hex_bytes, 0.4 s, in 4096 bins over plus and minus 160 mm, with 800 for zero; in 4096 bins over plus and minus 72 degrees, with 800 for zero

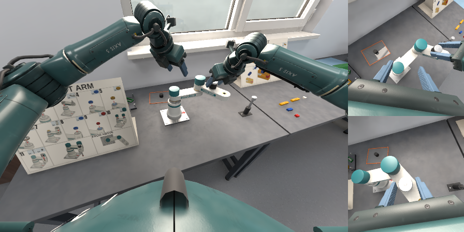R 178 282 486, -18 83 53, 95 0 32, 50. L 13 217 476, 35 82 45, 79 0 -61, 67. Base. Head 0 45. Camera 496, 0 71 71, 100 0 0

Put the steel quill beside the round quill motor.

8698037668008008008C580080080080080080064C800800800800800
